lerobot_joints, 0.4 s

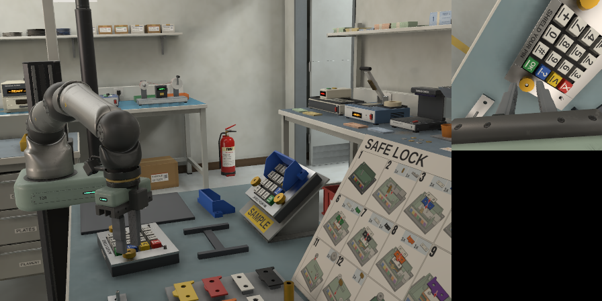R joints -11 68 12 32 -11 80 153, 745 180 59, 0 0 -100, -70 72 0, 31. Torso joints 500. Base. Camera 1634 119 428, -94 28 -21, 29 96 -3
{"j1.pos": -11.1, "j2.pos": 68.1, "j3.pos": 11.9, "j4.pos": 32.4, "j5.pos": -11.2, "j6.pos": 80.0, "j7.pos": 153.2, "grip.pos": 28, "t1.pos": 499.8, "forward.pos": 0.0, "left.pos": 0.0, "turn_left.pos": 0.0}

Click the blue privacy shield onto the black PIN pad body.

{"j1.pos": -9.6, "j2.pos": 64.2, "j3.pos": 17.7, "j4.pos": 40.5, "j5.pos": -16.3, "j6.pos": 76.8, "j7.pos": 139.4, "grip.pos": 28, "t1.pos": 500.4, "forward.pos": 0.0, "left.pos": 0.1, "turn_left.pos": 0.0}
